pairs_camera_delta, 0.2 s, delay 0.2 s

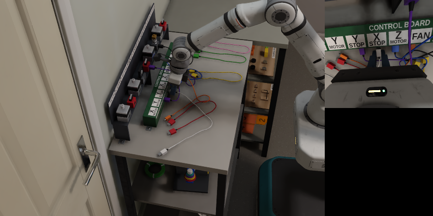R 44 -71 1804, -12 64 76, 25 -72 65, 13. Base. Camera 1314, -6 -68 -73

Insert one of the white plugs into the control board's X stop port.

position x=-12 y=-2 z=+3 rotation rx=+0.6 ry=-0.7 rz=+0.6 grip=-13
